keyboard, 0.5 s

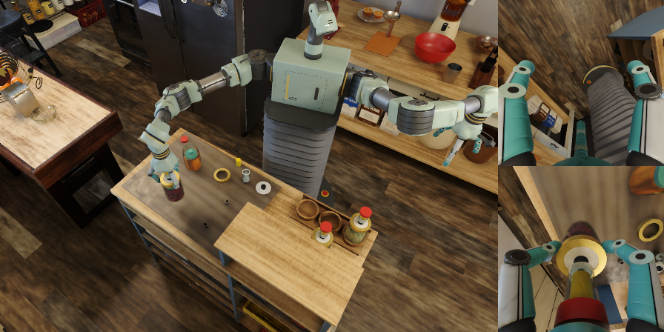R -319 1036 752, 0 100 0, 99 0 13, 67, tips 0 -41 146, 36 22 146, -35 21 147. L 742 939 809, 0 100 0, -58 0 -82, 142, tips 0 82 147, 71 -41 147, -71 -41 147. Base. Camera 1221, -1 79 62, 100 1 0

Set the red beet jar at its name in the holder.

R> x15 L> d1 B 5 21 0.1
